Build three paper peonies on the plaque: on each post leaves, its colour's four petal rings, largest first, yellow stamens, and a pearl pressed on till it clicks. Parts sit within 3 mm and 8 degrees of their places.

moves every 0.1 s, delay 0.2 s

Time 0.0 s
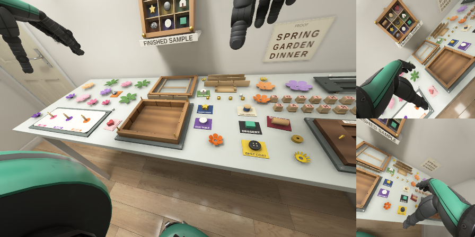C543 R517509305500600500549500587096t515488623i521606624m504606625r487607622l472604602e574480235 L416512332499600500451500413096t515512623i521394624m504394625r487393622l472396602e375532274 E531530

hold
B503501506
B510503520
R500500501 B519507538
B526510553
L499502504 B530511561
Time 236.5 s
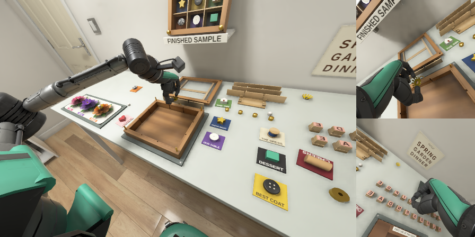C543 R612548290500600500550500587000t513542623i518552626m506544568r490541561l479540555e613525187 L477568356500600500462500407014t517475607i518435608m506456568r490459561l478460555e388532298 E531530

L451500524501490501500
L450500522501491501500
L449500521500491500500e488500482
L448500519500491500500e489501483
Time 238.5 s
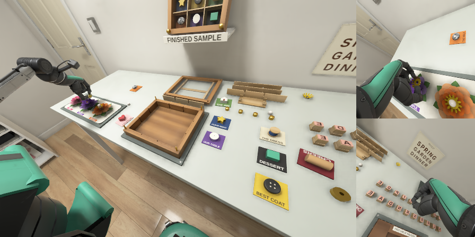C544 R612547289500600500550500587000t512542621i517549624m506543567r490541560l479540554e613524187 L364568381500600500525500403014t517475607i518435608m506456568r490459561l478460555e375531274 E531530

Ri500503501m500501499l500501499 L496500499
Rt501503499i500496499m500501502r500501501l500500501
Rt502515495i502484493m500500502
Rt504524490i505476487m500500501r499500500l501500500
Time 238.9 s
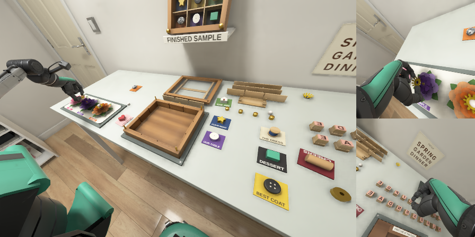C544 R612547290500600500550500587000t514538622i518553625m506544565r490542558l478541552e613524187 L359568381500600500528500404014t517475607i518435608m506456568r490459561l478460555e375531275 E531530

Rt503518492i502482490m500500497r499501498l500501498
Rt502508497i499492496
Rt504498501i501501501r500501498l500501498 L501499500
Rt504494502i501504502m500501498r500501498
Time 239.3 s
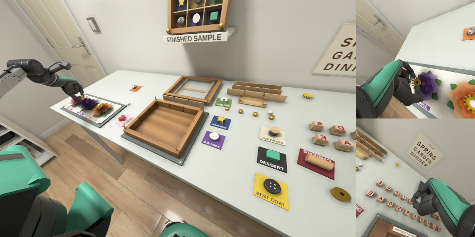C544 R612547290500600500550500587000t510543620i517548623m506544565r490542558l478542552e613524187 L359568381500600500528500404014t517475607i518435608m506456568r490459561l478460555e375531274 E531530

Rm500500501r500500501l501499501
Rm500500503r500499502l501499502
Rt502509497i501491496m500499504r500499503l501498503
Rt503520492i503481490m500500502l500499501 L499500500
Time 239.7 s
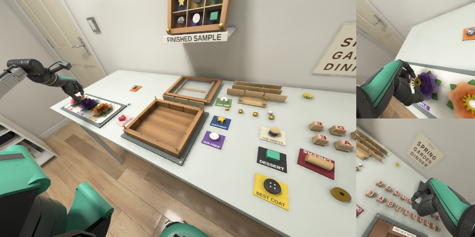C544 R612547290500600500550500587000t514538622i519552625m506545564r490543557l478542552e613524187 L359568381500600500528500404014t517475607i518435608m506456568r490459561l478460555e375531275 E531530

Rt503523490i503478487m500500499r500500499l500500499 L498500500
Rt502514494i502486493m500500497r500501497l500501498 L497500500
Rt502504498i502496498m500500497l500501498
Rt502496501i501504502m500500497r500501498l500501498
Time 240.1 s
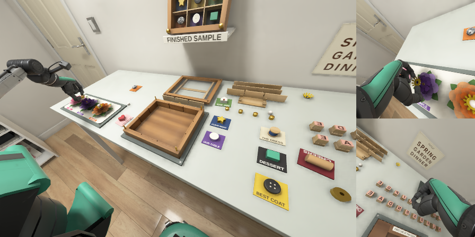C544 R612547290500600500550500587000t512542621i517549623m506544566r490542558l478541553e613524187 L359568381500600500528500404014t517475607i518435608m506456568r490459561l478460555e375531275 E531530

Rt502495501i501504502m500501499l501500500 L500499499500499500500
Rm500500502r500499502l501499502
Rt502503499i501496498m500500504r500499503l501499503
Rt502515495i502484493r500499503 L500500500
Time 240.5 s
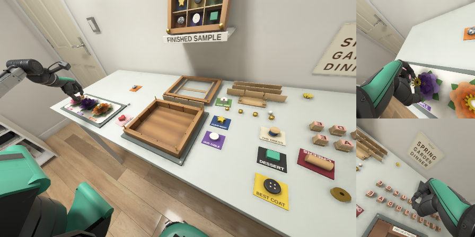C544 R612547290500600500550500587000t514538622i518553625m506545563r490543556l478542551e613524187 L359568381500600500529500404014t517475607i518435608m506456568r490459561l478460555e375531275 E531530

Rt503524490i504476487m500500501r500500501l500500501
Rt502518493i501483491m500500497r500501498l500501498
Rt502507497i498493496
Rt505498501i501501500r500501497
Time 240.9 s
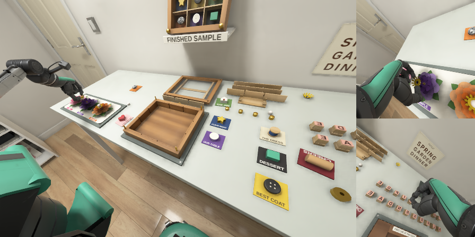C544 R612547290500600500550500587000t512544620i520547623m506544566r490542559l478541553e613524187 L359568381500600500529500404014t517475607i518435608m506456568r490459561l478460555e375531275 E531530

Rt505494502i501505502m500501498l500501498 L500501502
Rt503494502m500500501r499500500l500500501 L499503506
Rm500500503r500499502l501499502 L498504508
Rt501503499i500496498m500499504r500499504l501498503 L497504508
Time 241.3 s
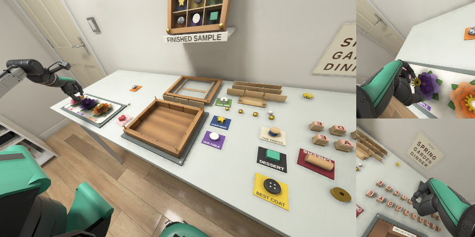C544 R612547290500600500550500587000t513540621i519552625m506545563r490543556l478542551e613524187 L359568382500600500529500404014t517475607i518435608m506456568r490459561l478460555e376531276 E531530

Rt502515495i502485493 L498504506
Rt504524489i504477487m501500500r499500500l500500501 L499505502
Rt503519492i501482491m500500497r500501497l500501498 L499505500
Rt502506498i497494498 L500504500
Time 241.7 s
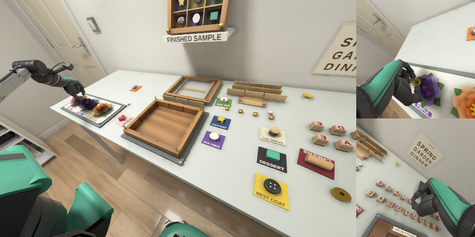C544 R612547290500600500550500587000t514540621i521549624m506544566r490542559l479540553e613524187 L358570385500600500529500404014t517475607i518435608m506456568r490459561l478460555e377531278 E531530

Rt505496502i501503502m500500497 L500502500
Rt506492503i501507503m500501498r500501498l500501498
Rt504493502m500500501r499500500l500500501
Rm500500503r500499502 L500498499
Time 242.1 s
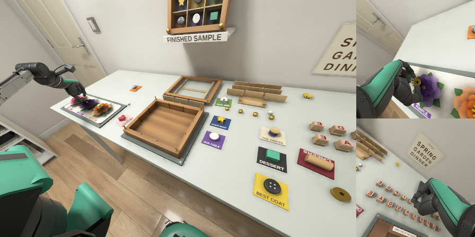C544 R612547290500600500550500587000t510544620i520548624m506544563r490543557l478541551e613524187 L358572385500600500529500404014t517475607i518435608m506456568r490459561l478460555e377531278 E531530

Rt502503499i500496498m500499505r500499504l501499503 L500497499
Rt502515495i502485493m500500503
Rt504524490i504477487m500500501r499500500l501500500
Rt503518492i500483491m500500497r500501497l500501498
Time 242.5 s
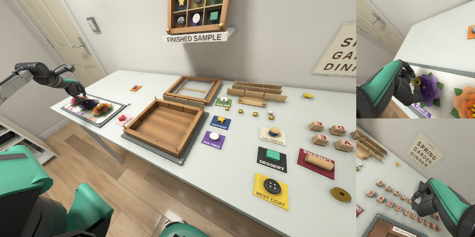C544 R612547290500600500550500587000t514539622i519550624m506544566r490542559l478541553e613524187 L358571385500600500529500404014t517475607i518435608m506456568r490459561l478460555e377531278 E531530

Rt503504499i497498499m500500497
Rt504492503i500506503m500500497l500501498 L500499500
Rt505489504i500510505m500501498r500501498
Ri500508504m500501500r500499500l500500501
